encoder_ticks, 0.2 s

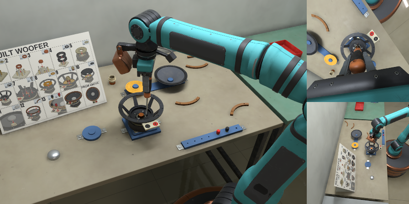R joints -37 -17 112 0 86 -31, 390 250 216, -1 -2 -100, -93 37 1, 33. Camera -450 467 901, 72 -21 -66, -25 -97 3
1622,1852,3323,2043,3032,1697,33

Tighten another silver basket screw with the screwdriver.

1625,1852,3324,2046,3030,2057,23
